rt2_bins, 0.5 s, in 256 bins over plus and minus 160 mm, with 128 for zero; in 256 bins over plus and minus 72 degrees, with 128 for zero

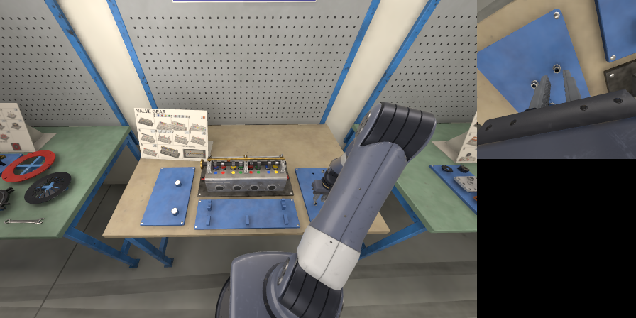R 419 -227 53, -1 1 -100, 11 99 1, 24. Base. Head 0 48. Camera 20 153 778, 67 0 -74, 0 -100 0

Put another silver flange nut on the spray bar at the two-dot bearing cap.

0 127 129 117 128 128 125 198 128 128 128 128 128
